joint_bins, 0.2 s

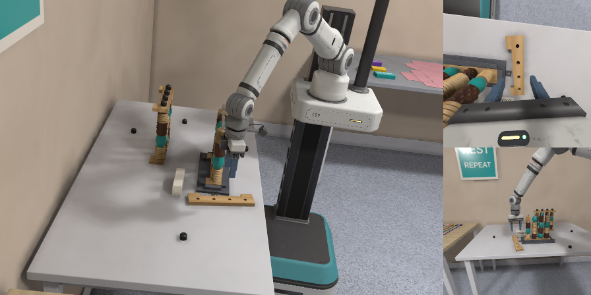R joints 34 54 86 0 40 40, 568 -338 132, -1 0 -100, 96 28 -1, 55. Torso joints 602. Base. Camera 1951 -324 916, -89 -3 -46, -10 99 12

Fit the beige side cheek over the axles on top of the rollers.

127 140 126 130 118 132 128 128 128 128 128
